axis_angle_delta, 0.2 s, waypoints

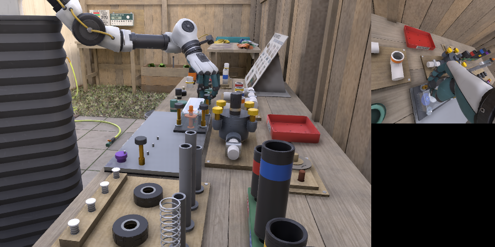R 566 -322 93, 1 0 -100, 28 -96 0, 15, tips 7 32 123, 25 60 125, 7 66 125, -9 41 59, -21 40 54. Base. Camera 127 -1180 326, 36 87 -33, 92 -39 0

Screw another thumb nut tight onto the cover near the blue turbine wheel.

position: 0.0 0.0 0.1; rotation: 0.01 0.04 -1.00 19.1; gripper: 0.0; thumb: 1.6 2.7 -1.1; index: -0.3 -1.1 -0.4; middle: -0.2 -1.7 -0.7; ring: -0.1 0.1 -0.2; little: 0.0 0.1 -0.2
base: 0.0 0.0 0.0
